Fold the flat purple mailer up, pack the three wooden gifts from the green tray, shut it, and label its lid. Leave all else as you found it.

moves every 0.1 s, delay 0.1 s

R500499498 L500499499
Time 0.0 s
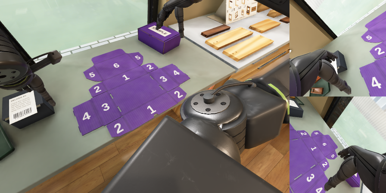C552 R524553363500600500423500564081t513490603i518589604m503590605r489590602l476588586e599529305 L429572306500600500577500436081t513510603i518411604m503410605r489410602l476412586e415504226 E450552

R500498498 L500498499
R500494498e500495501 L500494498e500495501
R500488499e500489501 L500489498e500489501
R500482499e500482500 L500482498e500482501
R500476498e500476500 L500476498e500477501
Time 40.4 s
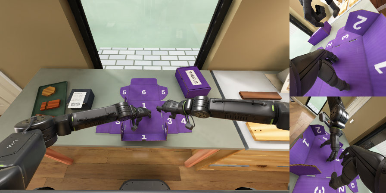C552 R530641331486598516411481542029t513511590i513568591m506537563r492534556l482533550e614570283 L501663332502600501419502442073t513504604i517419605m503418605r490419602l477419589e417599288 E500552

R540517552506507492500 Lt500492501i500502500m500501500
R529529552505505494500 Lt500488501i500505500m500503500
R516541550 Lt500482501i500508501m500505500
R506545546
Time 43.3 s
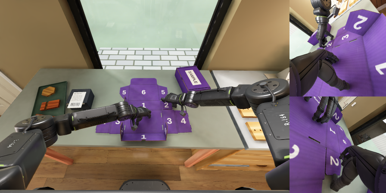C552 R539666362499597525414487549031t510508591i513568591m506537563r492534556l482533550e590572302 L501663333501600501419502442069t513503604i517423606m503421605r490419602l477419589e416599288 E500552

R495493501500500503500t505505498e502497500
R495490501500500505500t505506497
R494488500500500508500t506507497
R493485500500500510500t506507496
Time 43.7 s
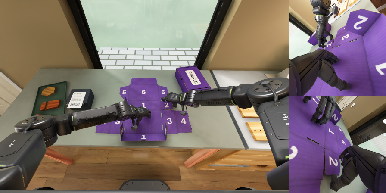C552 R539665362497597525414485549031t511508592i513568591m506537563r492534556l482533550e591571302 L501663333502600501419502442069t513503604i517423606m503421605r490419602l477419589e416598288 E500552

R491482501500500512500
R488479501499500514500e506497498
R484477501498500517500t506506496
R480476501497499518500t507506496
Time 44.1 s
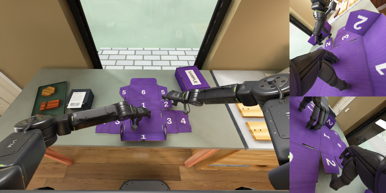C552 R539659362486596525416476549029t511510591i513568591m506537563r492534556l482533550e592567302 L500663333501600501419502442069t512503604i517423606m503421605r490419602l477419589e416598288 E500552

R475478502495498517500e497498502
R470483502493497514500e491500505
R468489502492497510500t502499499e485501508
R469494502492496507500t501498500e480502510
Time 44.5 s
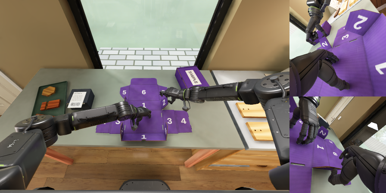C552 R532652362469593520420464549022t518517588i513568591m506537563r492534556l482533550e592566302 L501663333501600501419501442069t513503604i518422606m503420605r490419602l477419589e417598288 E500552

R468501502492496504500t500497500e475506511
R468507503492497499500t498496500e471506512
R467511502494498491500t497495500e468500513
R468514501496499485500t498494501e466496513
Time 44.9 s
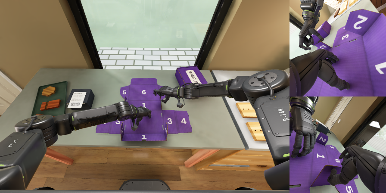C552 R522651362464593510420464549024t518515589i513568591m506537563r492534556l482533550e586567305 L501663333501600501419501442069t513503604i518422606m503420605r490419602l477419589e417598288 E500552

R470517501499500481500t497494500
R474520500500500482500
R478521501501500486500t497497499
R483521501501500491500
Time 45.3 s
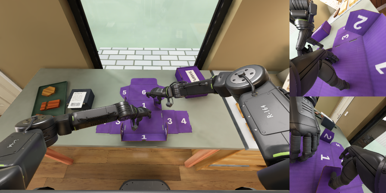C552 R513657362480598506415480549030t514510591i513568591m506537563r492534556l482533550e574566309 L501663333501600501419501442069t513503604i518422606m503420605r490419602l477419589e417599288 E500552

R488520500
R492517500500500498500t499499499
R496511500t500500499
hold
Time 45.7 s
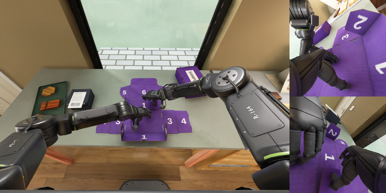C552 R509663362488599507414486549030t512509591i513568591m506537563r492534556l482533550e567569310 L501663332501600501419501442069t513503604i518422606m503420605r490419602l477419589e417599288 E500552

hold
Rt501501499
hold
Rt502501499
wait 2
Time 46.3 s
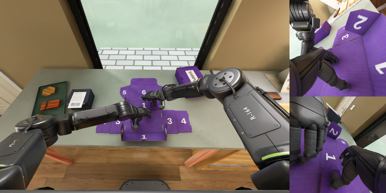C552 R509664363488599507414487549028t512511590i513568591m506537563r492534556l482533550e566570310 L501663333501600501419501442069t513503604i518422606m503420605r490419602l477419589e417599288 E500552

R503496499500496499500t502504500i501495500e502496501
R507490499499492498500t501504500e503490502
R511485499499489497500i501495500e504485503
R515483499499488497500t500503500i500495500e505483503
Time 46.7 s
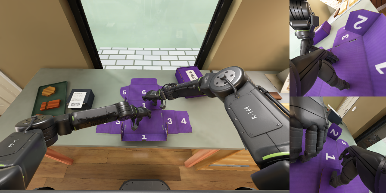C552 R510662362489599506411488544023t514515590i514564591m506537563r492534556l482533550e566569310 L501663332501600501419501442069t513503604i518422606m503420605r490419602l477419589e417598288 E500552

R518484499499488497500i500495500e506484502
R520485500498488497500t500502500i500495500e506486501
R522488499498487496500t500502500i500495500e507489500
R523490500498487496500t501503500i501495500e509495499
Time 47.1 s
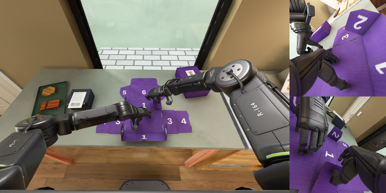C552 R515657362492600504406491532017t514517590i514558592m506537563r492534556l482533550e568564311 L501663332501600501419501442069t513503604i518422606m503420605r490419602l477419589e417599288 E500552

R524493500499487496500t501504500i501495500e510500499
R523495501499488496500t501504500i501495500e509502498
R521497501499488496500t500504500i500495500e506506499
R519500501499488496500t500504500i500495500e502507499
